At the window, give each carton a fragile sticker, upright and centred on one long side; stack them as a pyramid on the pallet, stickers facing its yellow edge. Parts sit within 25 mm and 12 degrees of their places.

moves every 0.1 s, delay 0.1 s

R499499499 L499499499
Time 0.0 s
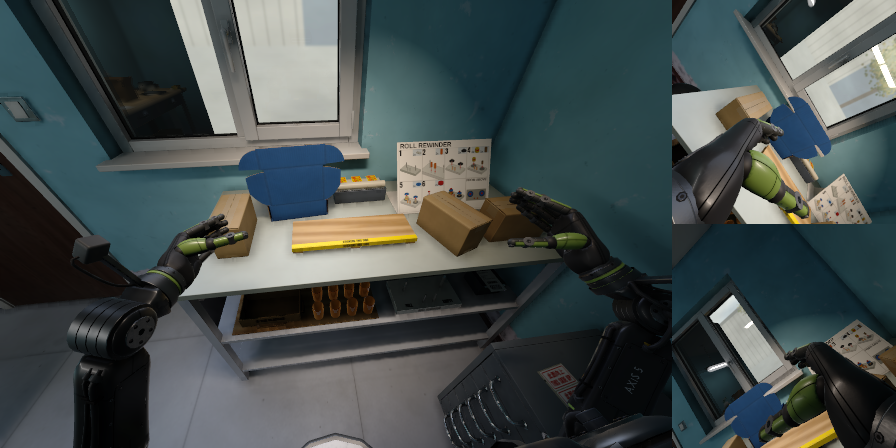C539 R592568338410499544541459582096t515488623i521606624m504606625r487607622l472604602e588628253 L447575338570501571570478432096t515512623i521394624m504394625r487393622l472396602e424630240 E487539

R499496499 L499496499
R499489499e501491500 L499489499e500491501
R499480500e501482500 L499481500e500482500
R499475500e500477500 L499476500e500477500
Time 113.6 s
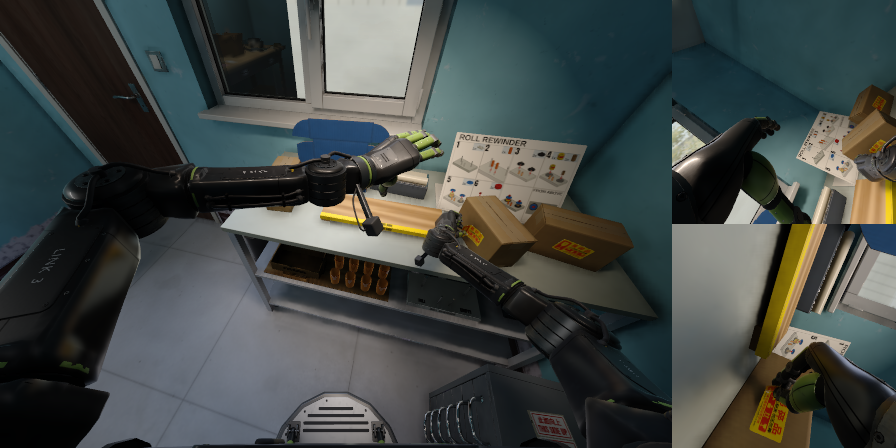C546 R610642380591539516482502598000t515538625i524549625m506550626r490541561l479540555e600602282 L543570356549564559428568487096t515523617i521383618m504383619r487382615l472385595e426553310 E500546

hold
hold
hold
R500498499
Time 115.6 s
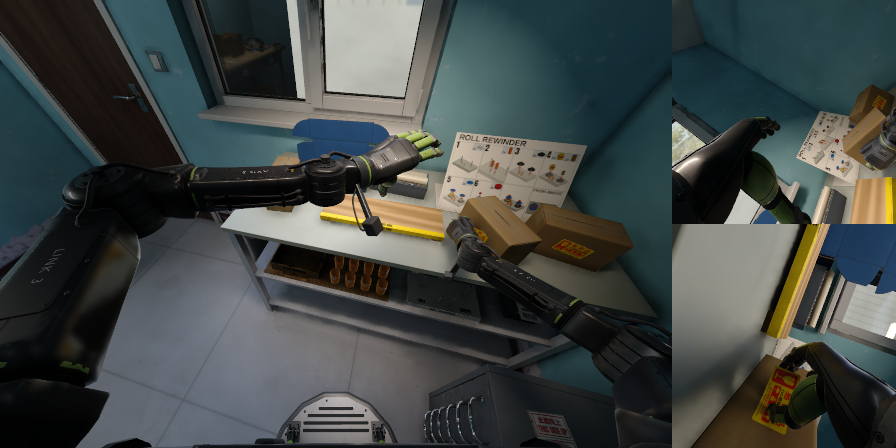C546 R616642378581542542453504588049t515515624i523581625m506577625r491540566l478539559e615596270 L542570356549564559428568487096t515523617i521383618m504383619r487382615l472385595e426553310 E500546

R499498502498500502500t500505500
R499497502496500505500t500504500i500497500m500499500l501500497
R501496501494500508500r499501498l500501498
R501496500492501510500i500498500
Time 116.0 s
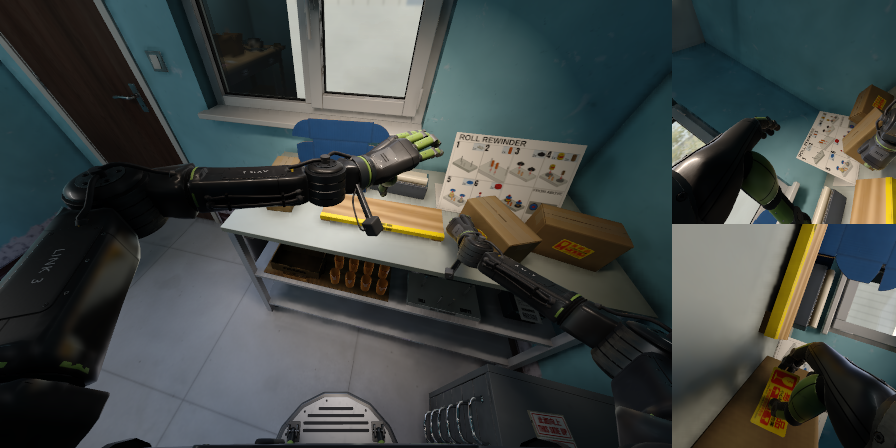C546 R616642379579547540453505588041t516521624i524577625m506577625r491540563l479539556e615595271 L542570356549564559428568487096t515523617i521383618m504383619r487382615l472385595e426553310 E500546

R502495500492501511500m500499500
R502496500492501511500i500499500l500499501
R502496501492501511500i500499500m500499500r500500501
R502496501493501511500i500499500m500499500l500499502
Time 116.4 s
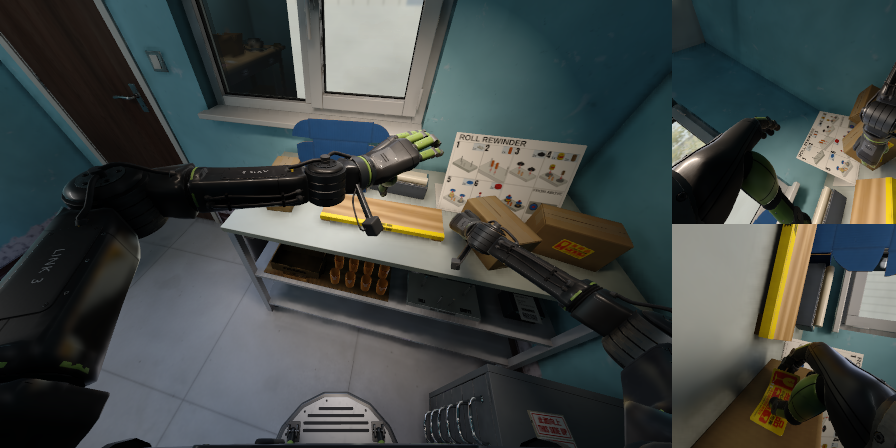C546 R617642379569566531453508588038t516523624i524576625m506576625r490541562l478540556e617588274 L542570356549564559428568487096t515523617i521383618m504383619r487382615l472385595e426553310 E500546

R502497500495501507500r500500502
hold
Ri500499500
hold
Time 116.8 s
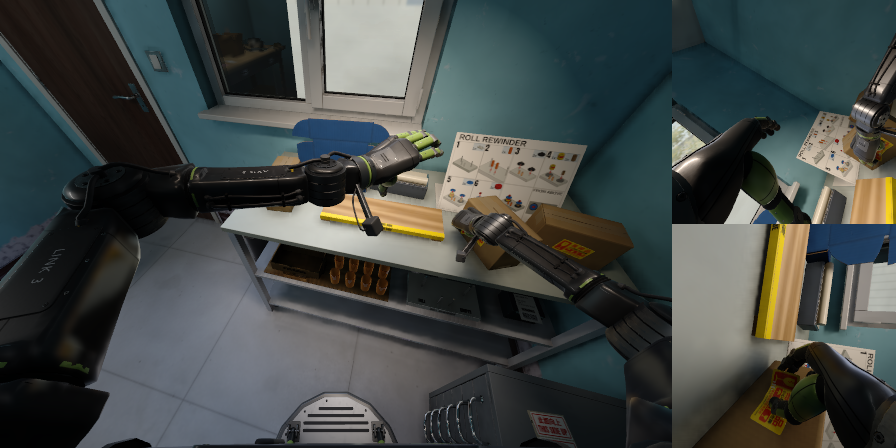C546 R617642379565571527453509588037t516523624i524576626m506575625r490541564l478539558e618586275 L542570356549564559428568487096t515523617i521383618m504383619r487382615l472385595e426553310 E500546

hold
R499498500t499496500i500502500m500502500r500500501l501500501
R499498501t499490500i500506500m500507500
R499498502t499487500i500509500m500509500r500500502l501500502
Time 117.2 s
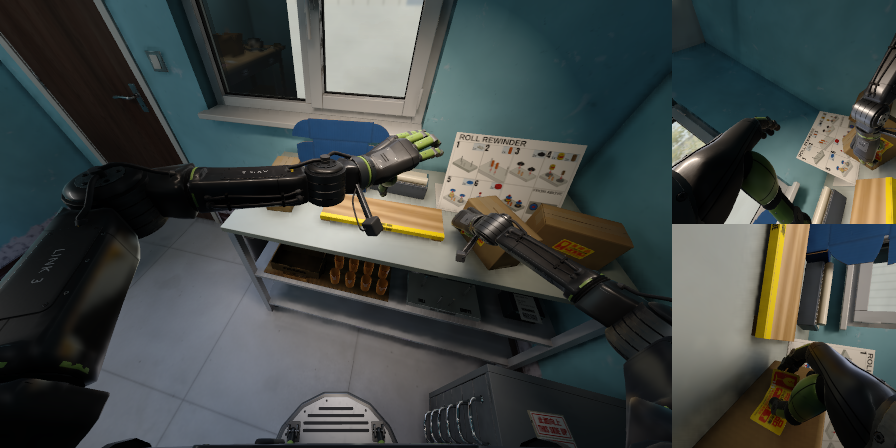C546 R617642379565571527453509588043t516520624i524577626m506578625r490541565l479539558e617587275 L542570356549564559428568487096t515523617i521383618m504383619r487382615l472385595e426553310 E500546

R499499502t499488500i500508500m500507500l500500501
R500499502t499490500r500499501
R500499501t499493500
hold
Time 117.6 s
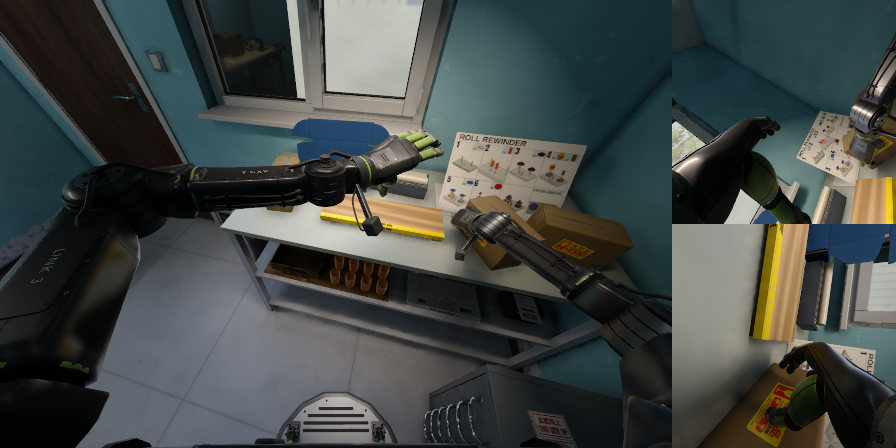C546 R617642381565571527453509588061t515508624i524585626m506584625r490540566l478539559e617587276 L542570356549564559428568487096t515523617i521383618m504383619r487382615l472385595e426553310 E500546

hold
R499498499
Rt499500500
R498498500 L497499499
R496499504t499501500 L492499499499499501500
R491499508t500502500 L484500499498497503500
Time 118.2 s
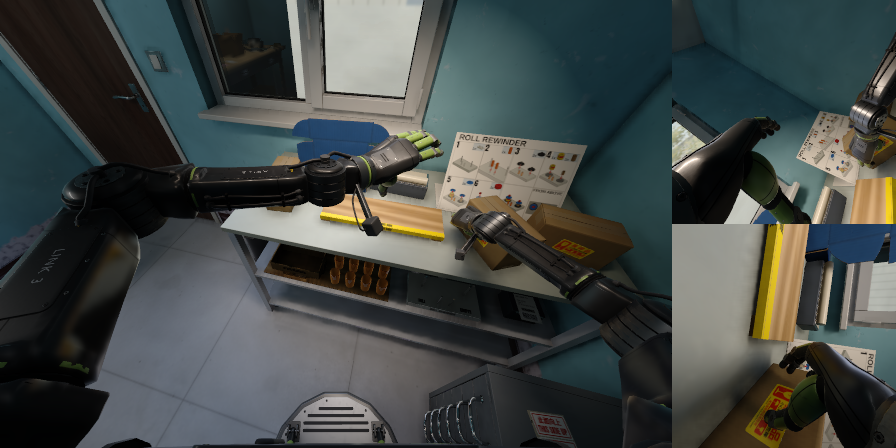C546 R617642381565571527453509588064t515506624i524585626m506584625r490540566l478539559e616587277 L542570356549564559428568486096t515523617i521383618m504383619r487382615l472385595e424553310 E500546

R479499506t501503500 L471501500496495505500
R468497502501500500500 L460503500495494507500
R459494497502501503500 L455504500494493508500
R455490494503503507500e493505505 L454504500493492508500e476470484
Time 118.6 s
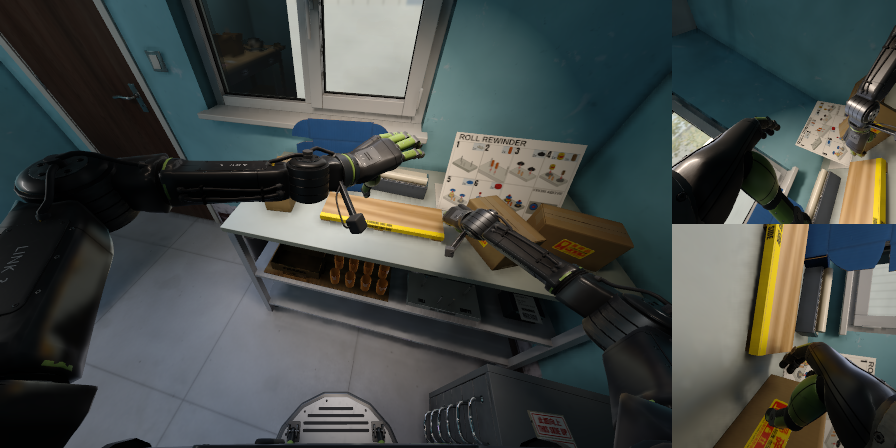C546 R607642383564571527453508588061t515508624i524585626m506584625r490540566l478539559e612590280 L528572356539571559424561477096t515523617i521383618m504383619r487382615l472385595e415544305 E500546

R454488492503504510500 L453504500493492508500e478469482
R454485491504505511500 L453504500493492508500e479470480
R454485491505506512500 L454505501493492509500
R454484491505506512500 L454505501493492509500
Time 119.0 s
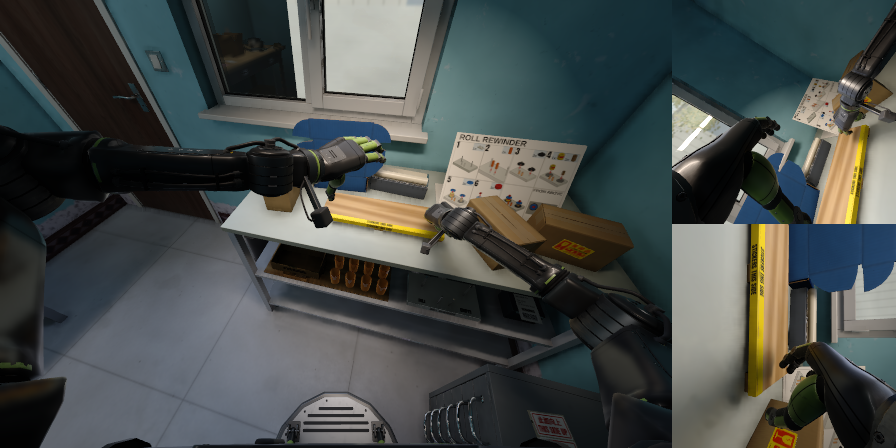C546 R590638381556578528458498591061t515509624i524585626m506584625r490540566l478539559e611591281 L511574357525579555422550464096t515523617i521383618m504383619r487382615l472385595e407534299 E500546

R454484491504506512500 L455504501494492508500
R454484491504506512500 L458504500494493508500
R453485491505506513500 L468503500495495506500e494481485
R454485491505506513500 L479501500497496504500
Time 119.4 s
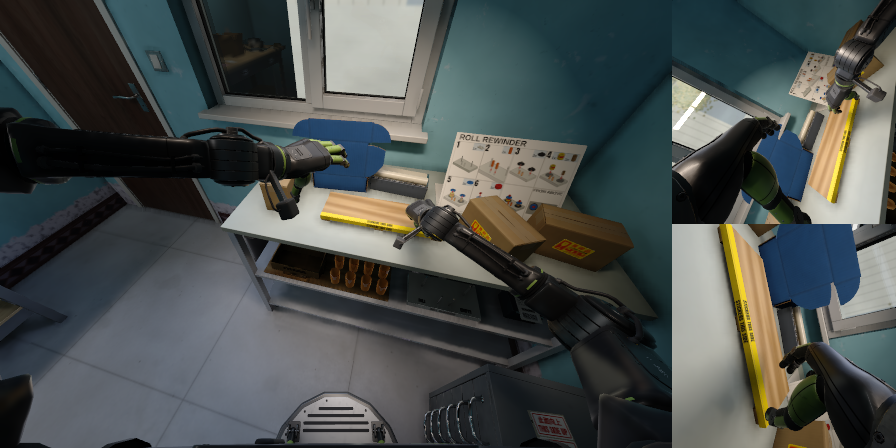C546 R567631377542586529469483594061t515509624i524585626m506584625r490540566l478539559e604598283 L489577358508587549421535449096t515523617i521383618m504383619r487382615l472385595e400523289 E500546

R456485491505505512500 L490500500
R460485492504505511500e480509508
R468489493503504508500e483506508 L500499499
R479493495502503505500
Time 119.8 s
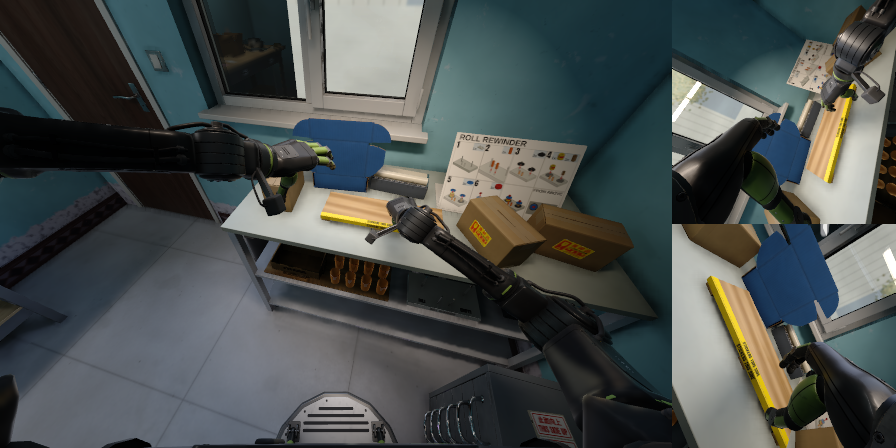C546 R549626374529590532481472594061t515509624i524585626m506584625r490540566l478539559e596602286 L485578358505588547422533447096t515523617i521383618m504383619r487382615l472385595e399522288 E500546

R489496497501501503500
hold
hold
hold
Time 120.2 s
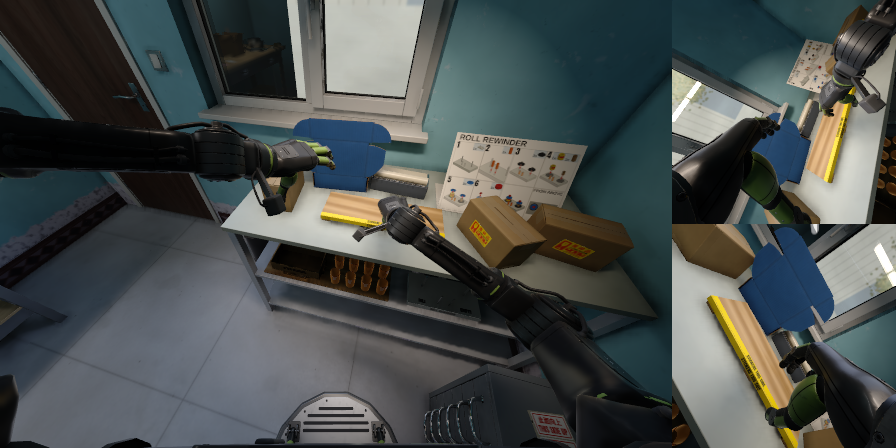C546 R545624373526591533483470594061t515509624i524585626m506584625r490540566l478539559e594603286 L485578358505588547422533447096t515523617i521383618m504383619r487382615l472385595e399521288 E500546

hold
hold
hold
R501500499 L501500499
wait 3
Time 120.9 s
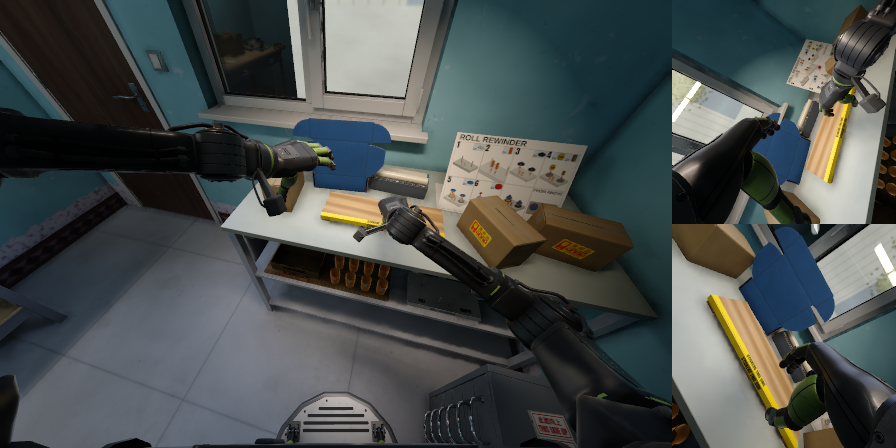C546 R545625373526591533483471594061t515509624i524585626m506584625r490540566l478539559e594603286 L486578358505588547422533447096t515523617i521383618m504383619r487382615l472385595e399522288 E500546

Rt500499500m500501500
Rt500495501i499506501m500504501r500499505l501500501
Rt500488501i498511501m499511501r499501524l502497513
Rt500483499i498516499m498517500r498527550l499509538
Rt500485498i498514498m498517499r497558548l493541546
Rr499558528l491561529
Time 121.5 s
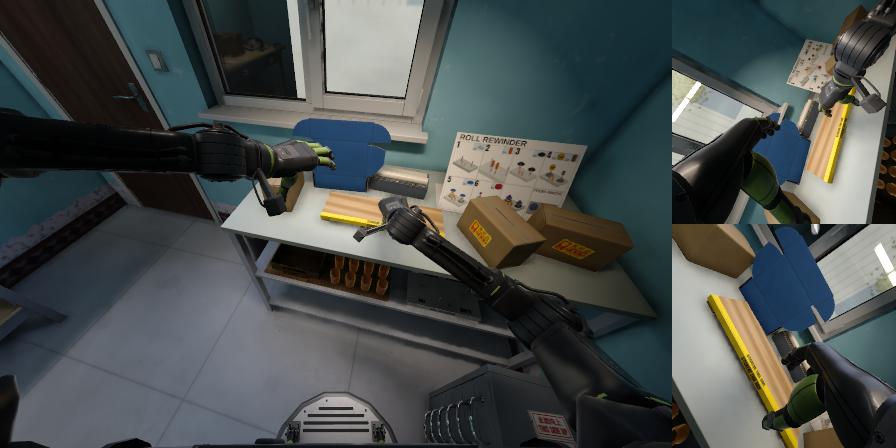C546 R545625373526591533483471594085t515497625i522597626m505596626r489542595l480536577e594603286 L486578358505588547422533447096t515523617i521383618m504383619r487382615l472385595e399522288 E500546

Rr500534506l495550505
Rr500516498l499525494
Rr500510498l501510495
hold
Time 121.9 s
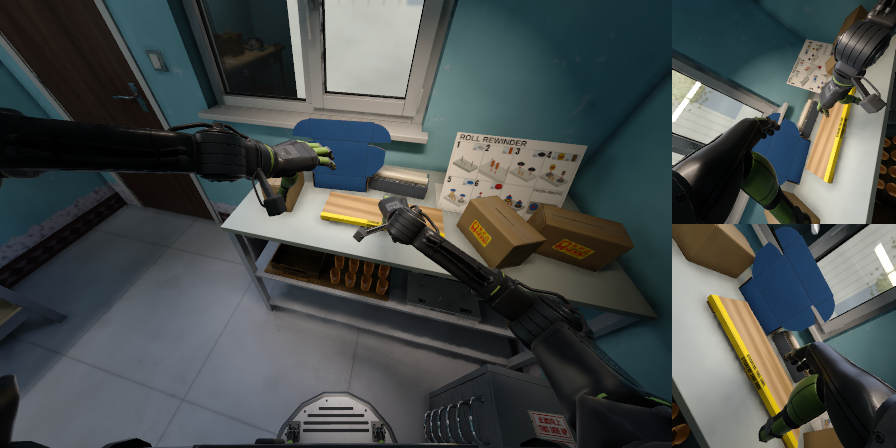C546 R545625373526591533483471594096t515488623i521604625m504606625r488600623l472597606e594603286 L486578358505588547422533447096t515523617i521383618m504383619r487382615l472385595e399522288 E500546

Rl499506497 B503500498
B511500494
B521501488
B531501482
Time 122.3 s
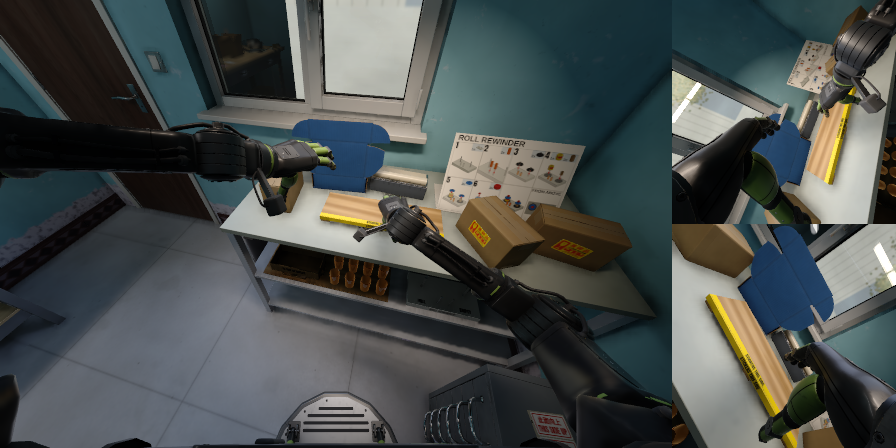C546 R545624374526590534483470594096t515488623i521604625m504606625r488607622l472604602e594603289 L486577359505588548422533447096t515523617i521383618m504383619r487382615l472385595e400522292 E500546

B540501478
B547501475
B550501472
B551501471
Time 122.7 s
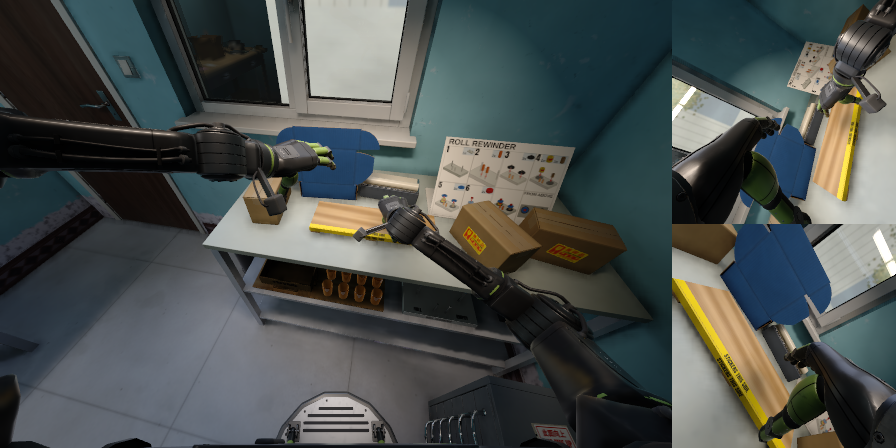C546 R545625374526591533483471594096t515488623i521604625m504606625r488607622l472604602e595603289 L486578358505588547422533447096t515523617i521383618m504383619r487382615l472385595e400522292 E500546

B549501472
B546501474
B540501477
B532501482
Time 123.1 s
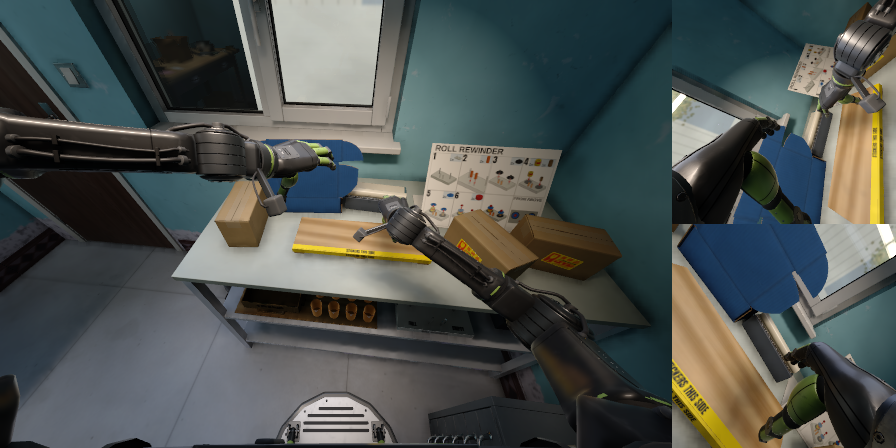C546 R545625373526591533483471594096t515488623i521604625m504606625r488607622l472604602e594603285 L486578357505588547422532447096t515523617i521383618m504383619r487382615l472385595e400522287 E500546

B522501487
B512501493
B507501496
B513502493
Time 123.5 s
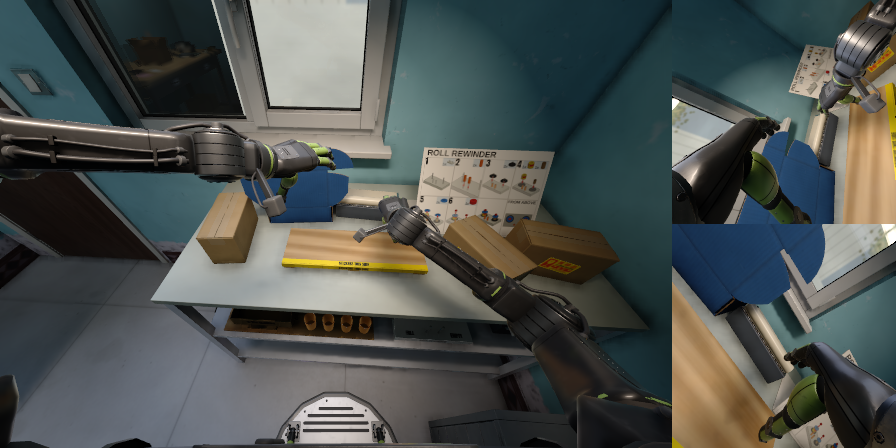C546 R545625372526591533483471594096t515488623i521604625m504606625r488607622l472604602e594603285 L486578357504588547422532447096t515523617i521383618m504383619r487382615l472385595e399521286 E500546

B525504486
B534505480
B535506480
B527505485
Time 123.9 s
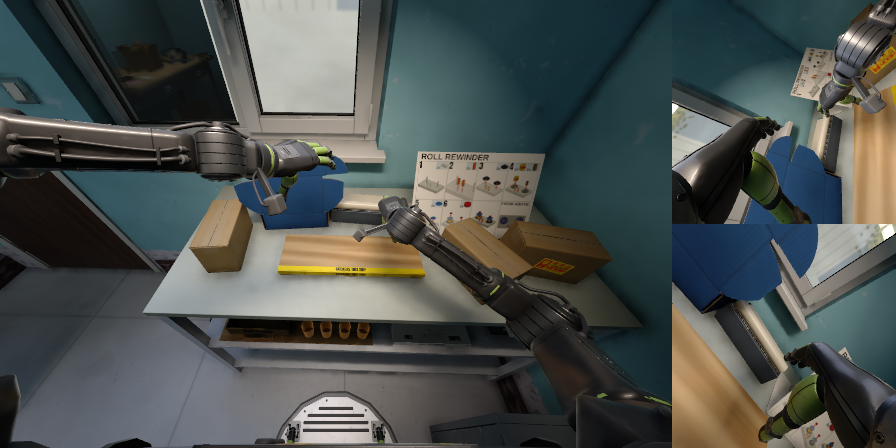C546 R545625374526591533483470594096t515488623i521604625m504606625r488607622l472604602e594603289 L486578359505588547422533447096t515523617i521383618m504383619r487382615l472385595e400522292 E500546

B514502493
hold
hold
hold
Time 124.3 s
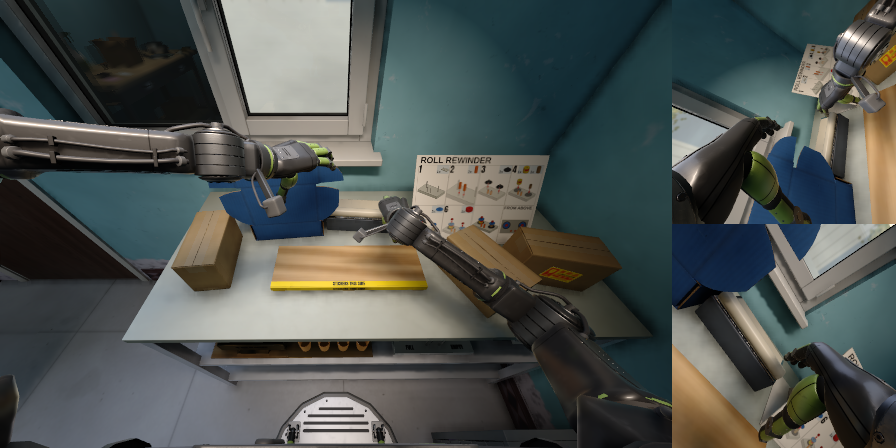C546 R545624372526591533483471594096t515488623i521604625m504606625r488607622l472604602e595603284 L486578356505588547422533447096t515523617i521383618m504383619r487382615l472385595e399521285 E500546

hold
L499504507
hold
hold
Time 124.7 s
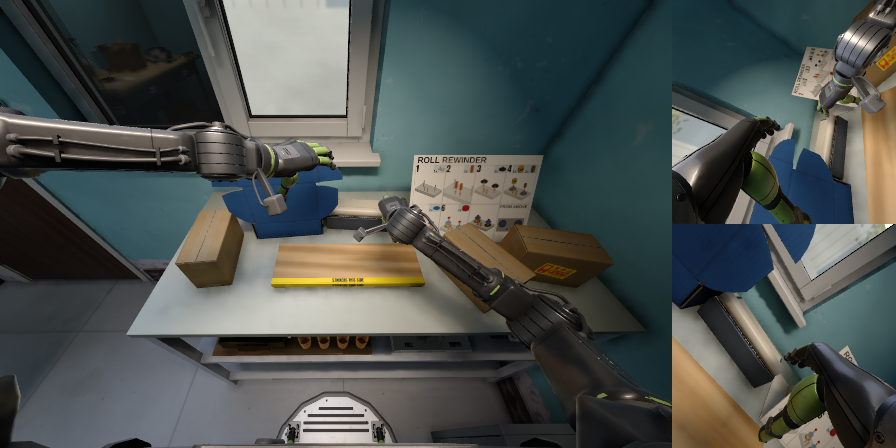C546 R545625374526591533483471594096t515488623i521604625m504606625r488607622l472604602e594603287 L486578358505588547422533447096t515523617i521383618m504383619r487382615l472385595e400522289 E500546

hold
hold
hold
L500500500
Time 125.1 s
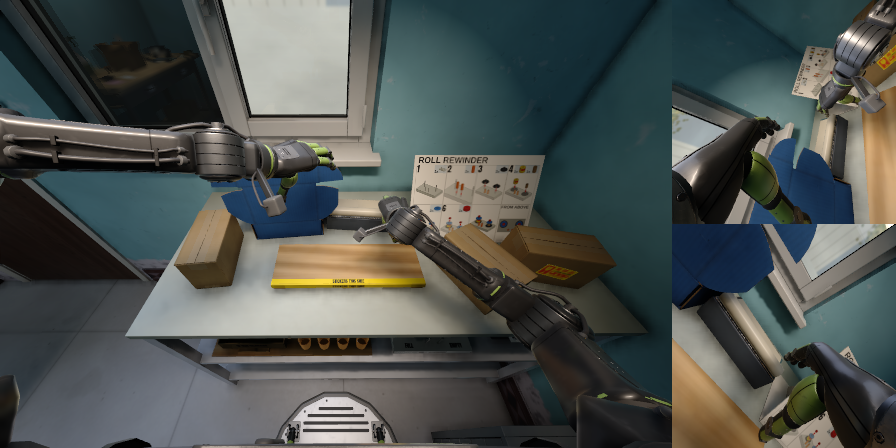C546 R545624373526591533483470594096t515488623i521604625m504606625r488607622l472604602e594603286 L486578358505588547422533447096t515523617i521383618m504383619r487382615l472385595e399522288 E500546

hold
hold
hold
hold
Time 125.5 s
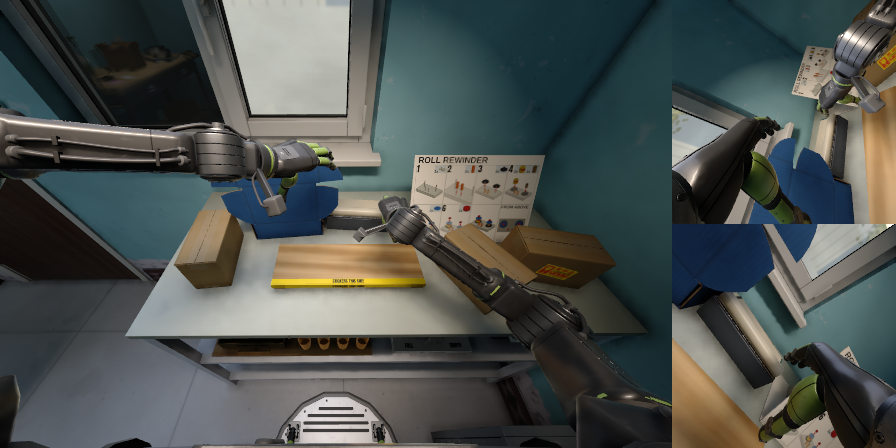C546 R545625373526591533483471594096t515488623i521604625m504606625r488607622l472604602e594603286 L486578358505588547422533447096t515523617i521383618m504383619r487382615l472385595e399522288 E500546

hold
hold
hold
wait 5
R495499504501501502500t500516501i500488500m500488500r500488500l501491505
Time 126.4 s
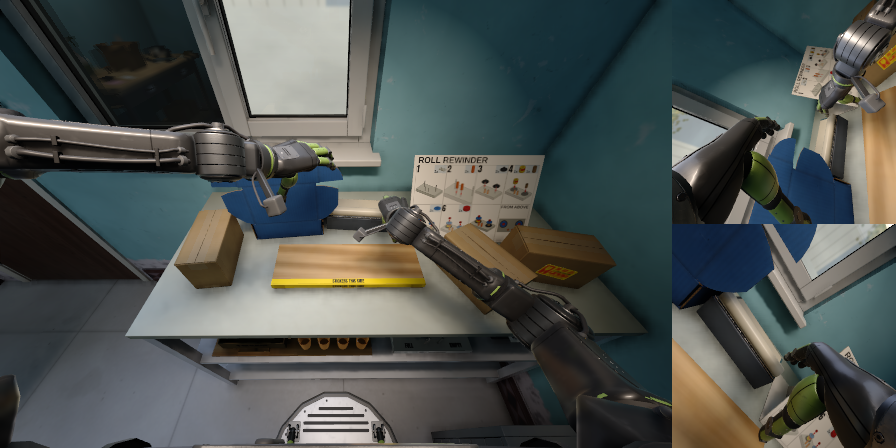C546 R545625373526591533483471594096t515488623i521604625m504606625r488607622l472604602e594603286 L486578358505588547422533447096t515523617i521383618m504383619r487382615l472385595e399522288 E500546

R490498510502502504500
R482498518503503507500t500514501i500489500m500488500r500489500l501491504
R475498525504504509500t500512500i500489500m500488500r500488500l500492503
R471498529504505510500t500506500i500494500m500488500r500488500l500491502
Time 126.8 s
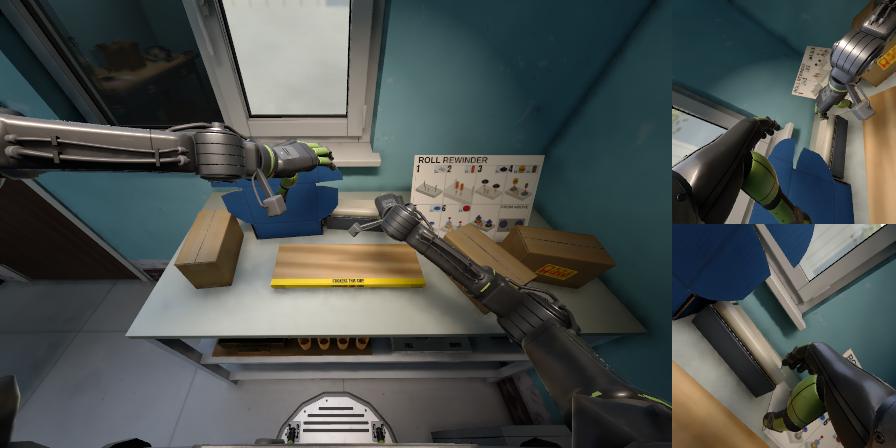C546 R539625380520591535489467594072t515504625i521591625m504593625r488594622l473594607e586604290 L486578358504588547422533447096t515523617i521383618m504383619r487382615l472385595e399522288 E500546

R470497530505506511500t500505500i500496500m500495500r500490500l500491501
R471497529505506512500t500503500i500496500m500496500
R473498527505505511500t500504500i500497500m499500500l500498500
R480498520504503508500t500501500i500497500m500497500
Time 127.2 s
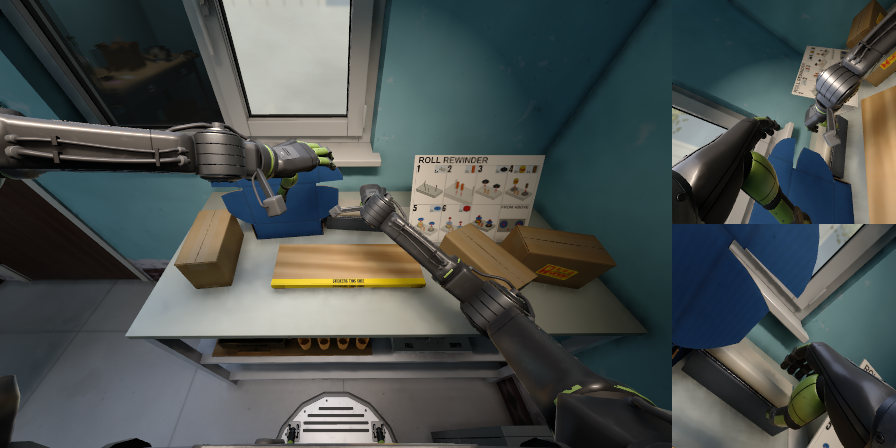C546 R526625393508592539503461592057t515511625i521583625m504583625r488582622l473584609e571604296 L486578358505588547422533447096t515523617i521383618m504383619r487382615l472385595e400522288 E500546

R488498512503502505500t500503500i500498500m500498500
R495498505t500499500i500499500m501500500
Rm500499500
Rt500499500
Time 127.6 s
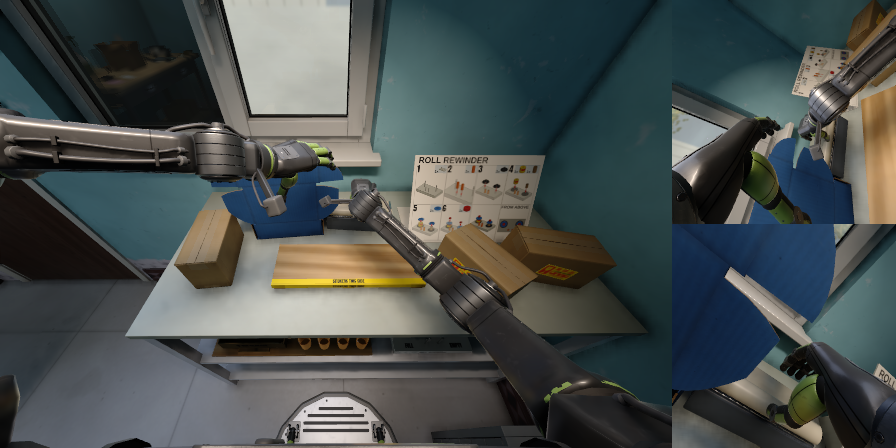C546 R521624398504591542507458590053t515513625i521581625m504582625r488582622l473584609e567603297 L486578358505588547422533447096t515523617i521383618m504383619r487382615l472385595e400522288 E500546

hold
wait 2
R503506499e502499500
R504512498500501500500e502502498
R505516498e500504497
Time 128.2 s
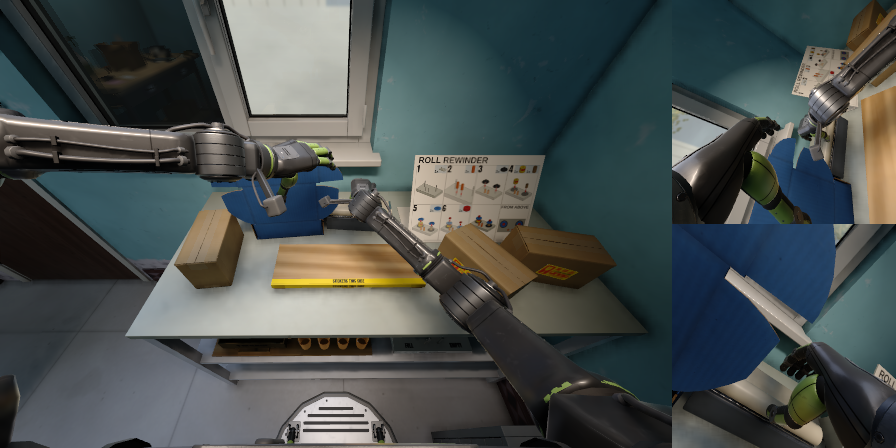C546 R522626398504591542507458590054t515512625i521581625m504581625r488582622l473584609e567604297 L486578358505588547422533447096t515523617i521383618m504383619r487382615l472385595e400522288 E500546

R503516498
R502515499
R501513499
R500511499
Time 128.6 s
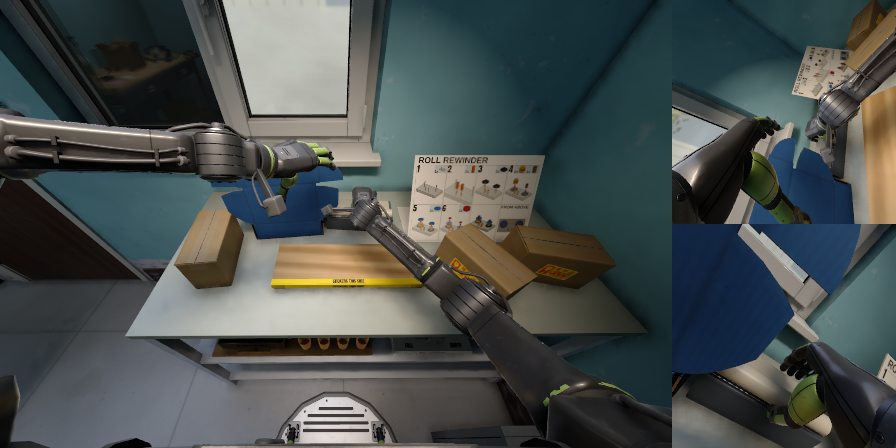C546 R522633398504591542508458590054t515512625i521581625m504581625r488582622l473584609e567605295 L486578358505588547422533447096t515523617i521383618m504383619r487382615l472385595e399522288 E500546

R500509499
R500505499
hold
hold
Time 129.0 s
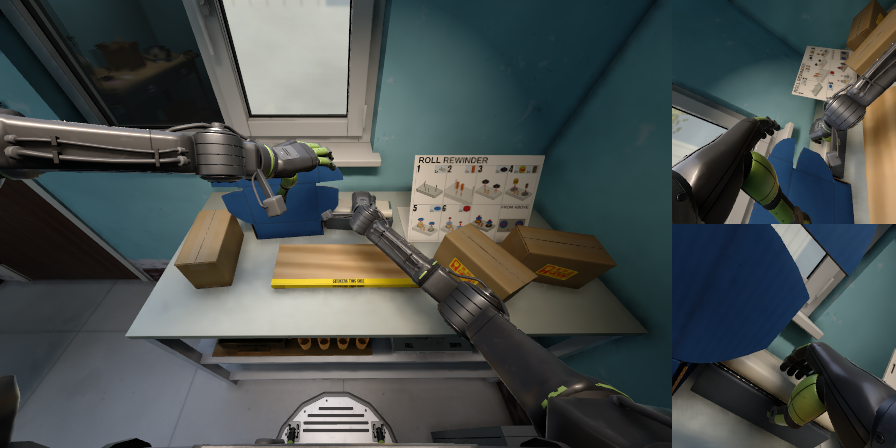C546 R522637398504591542508458590054t515512625i521581625m504581625r488582622l473584609e566606294 L486578358505588547422533447096t515523617i521383618m504383619r487382615l472385595e399522288 E500546

hold
Rt500505500i500495500m500495500r500495500l500494500
hold
Ri500495500m500495500r500495500l500494500
Rt500504500i500495500m500495500r500495500l500494500
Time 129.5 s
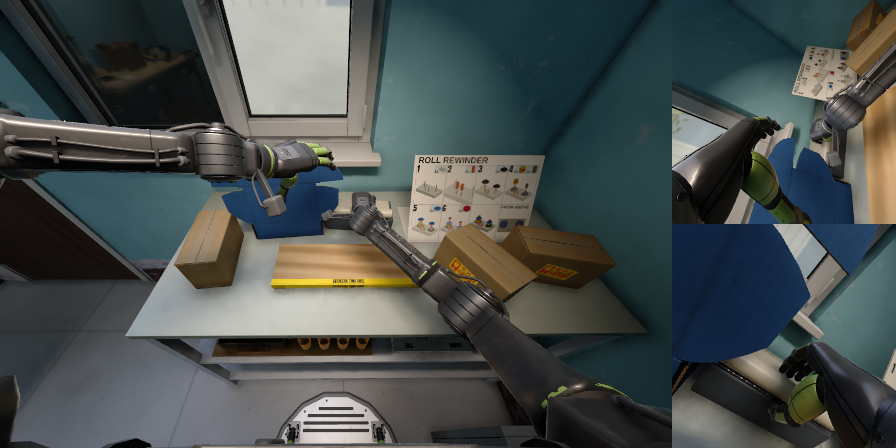C546 R522637398504591542508458590045t515516625i521577625m504577625r488578622l473578609e566606294 L486578358505588547422533447096t515523617i521383618m504383619r487382615l472385595e399522288 E500546

Rt500504500i500495500m500495500r500495500l500494500
Rt500504500i500495500m500495500r500495500l500495500
Rt500504500i500495500m500495500r500495500l500495500
Rt500505500i500495500m500495500r500495500l500495500
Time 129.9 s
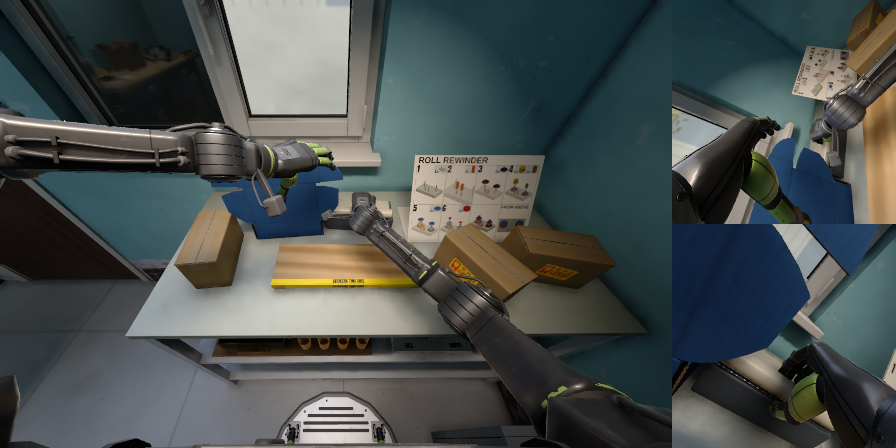C546 R522637398504591542508458590034t515521625i521570626m504570625r488571622l472571609e566606294 L486578358505588547422533447096t515523617i521383618m504383619r487382615l472385595e399522288 E500546

Rt500505500i500497500m500499500r500495500l500495500
Rt500505500i500500499r500497500l500495500
Rt500501500i500498500m500499500r500499499
Rt501517495i500489497m500493498r500496499
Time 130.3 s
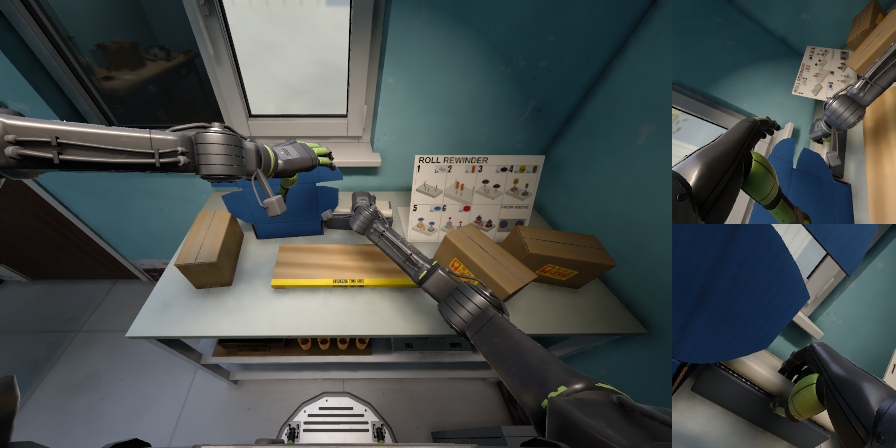C546 R522637398504591542508458590030t515525625i521569625m504570626r488569622l472565609e566606294 L486578358505588547422533447096t515523617i521383618m504383619r487382615l472385595e399522288 E500546

Rt503532488i499479494m500488496r500494498
Rt505543479i499473490m500485494r500492498
Ri499474490
Rt505543479i499473490m501484494l500498500
R501499497i499472490
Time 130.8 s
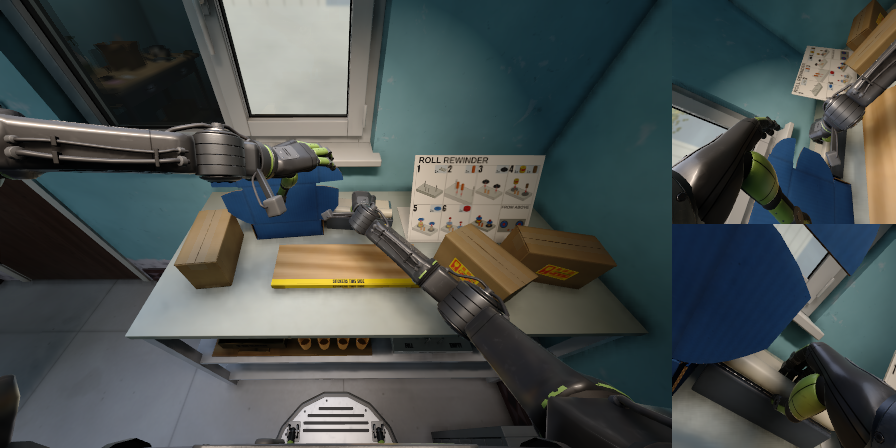C546 R522637398504591542508458590025t515528624i520568625m504569626r487569622l472564609e566606294 L486578357505588547422533447096t515523617i521383618m504383619r487382615l472385595e399522287 E500546

Rr501492497
R501499497501501501500i501472489l501497500
hold
hold
R500496496502500500500
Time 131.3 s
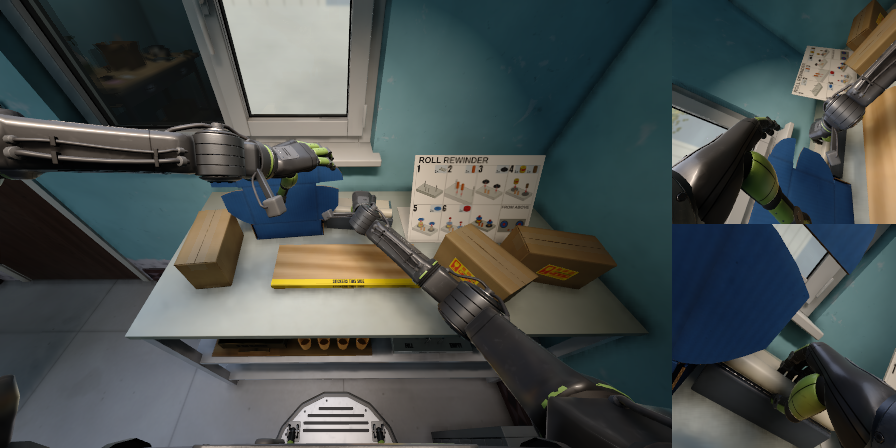C546 R523637398504591542508457590025t517528624i524568626m504568626r488568622l473563609e566606294 L486578357505588547422533447096t515523617i521383618m504383619r487382615l472385595e399522287 E500546

R500492497505500500500
R502490501506500501500
R504488505506499501500
R506489510505498500500r500494499l499500500
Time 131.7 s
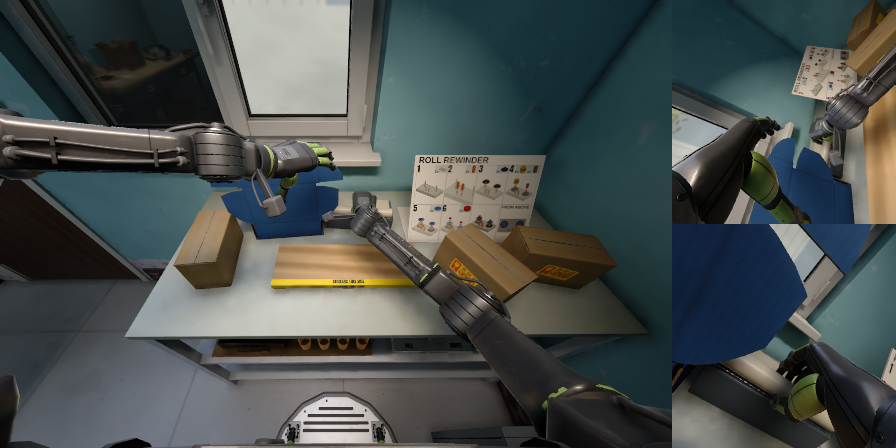C546 R523636398504589546508454588025t517526625i525566626m504567626r488567621l473562609e567607293 L486578357505588547422533447096t515523617i521383618m504383619r487382615l472385595e399522287 E500546

R507489515504498500500t503545478i495476490m500488495r500497500l499500500
R509490518503498500500
R510492519i497478491m500491496r500497500
R513496520502499499500t504548477i500478491m500490495r500496499
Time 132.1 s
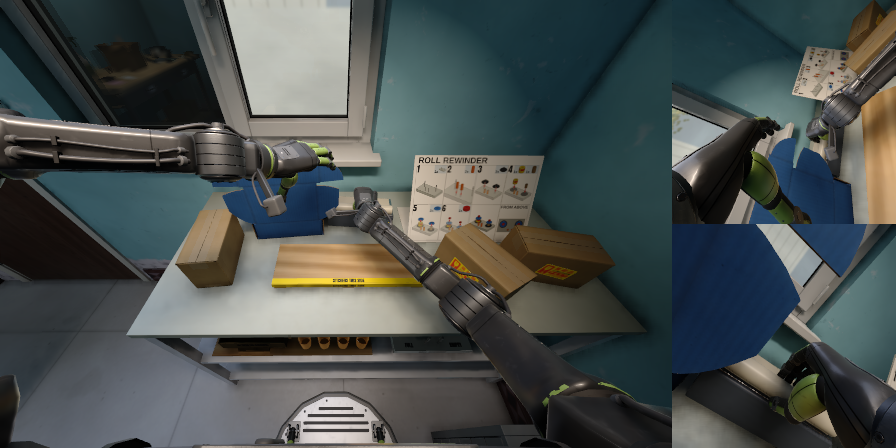C546 R524634405501588548505452588025t517523625i520563625m504563625r488563621l472561609e566604298 L486578358505588547422533447096t515523617i521383618m504383619r487382615l472385595e400522289 E500546

R514499521501499499500
R514504522500499499500r500496499
R511504518499499500500
R507505510497499500500
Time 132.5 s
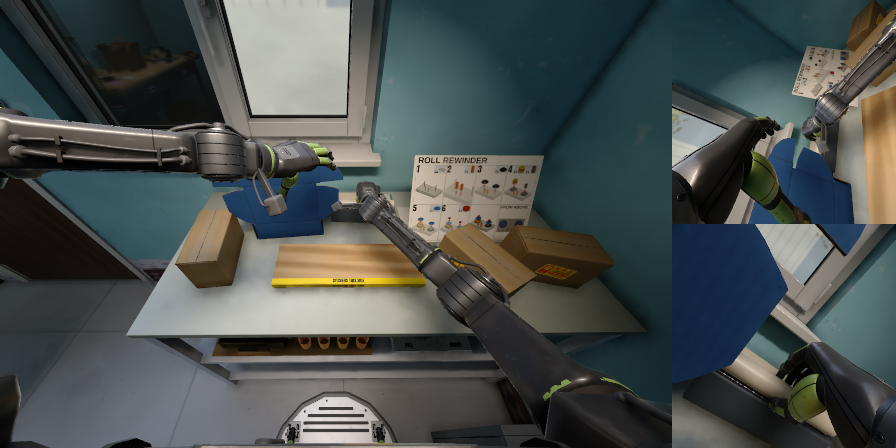C546 R527634410501588547502453588025t518522625i523562624m504562623r488561620l472561609e565601300 L486578358505588547422533447096t515523617i521383618m504383619r487382615l472385595e400522289 E500546

R506504505496500499500
hold
hold
hold
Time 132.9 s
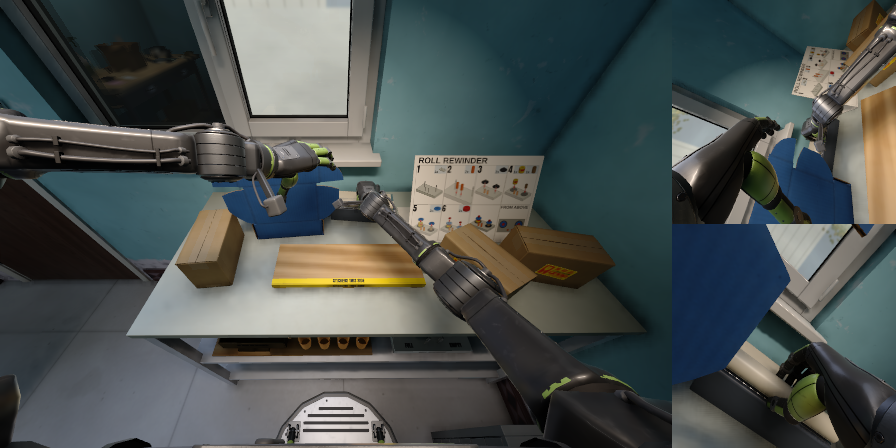C546 R527636412501590544502456590025t519521625i523561624m504561622r488560620l472561609e564598302 L486578358505588547422533447096t515523617i521383618m504383619r487382615l472385595e400522289 E500546

Rt500550477m501494499
R505502502t499540486i498485494m501495499 L501498499
R504502500t499514497i499495498m500498499r500499500 L499492495500500502500
R503502498t500499500i500501500m499501499r500501500l500501500 L497484488501499505500
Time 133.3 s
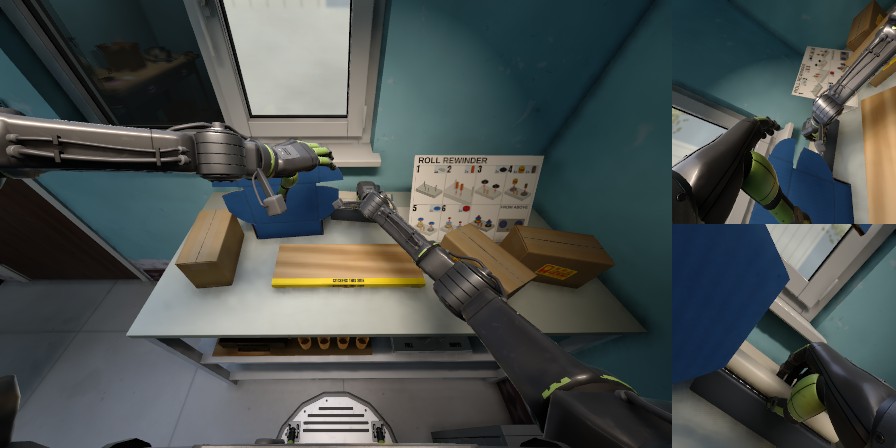C546 R527636411501590544502456590025t519521625i522561624m504561623r488560620l472561609e563598302 L486577358504588547422532447096t515523617i521383618m504383619r487382615l472385595e400522289 E500546

R501501496t500497500i501503501m499503500r500503500l500504500 L495472479502498509500
R500500494t500495499i501504500m500505500r500505500l500506500 L491462471503498511500
R500499494499500500500t498487499i500518501m500515502r500517501l500520500 L485457468502498512500
R500497496t497491499i500521500m501519502r500518501 L478459470501497512500e492479468
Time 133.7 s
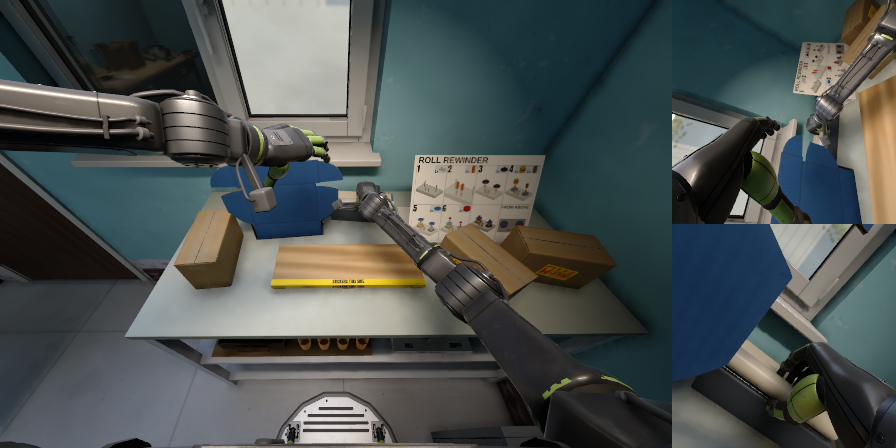C546 R527636409501590543502457590035t519517625i523568625m503566623r487565620l472567609e564599300 L481565348492586550420524446096t515523617i521383618m504383619r487382615l472385595e399512279 E500546

R500489498t497496500i498515500m501516502r500516500l500513499 L467469480498497510500e484495473
R501480499t498502500i498502500m501505501r500506500e506492505 L459483493494498507500e476514483
R504468498500502500500t498503500m500499500l500502500e511490506 L455502510492500502500e473529495
R509461494499504500500i500497500 L458519522491501497500
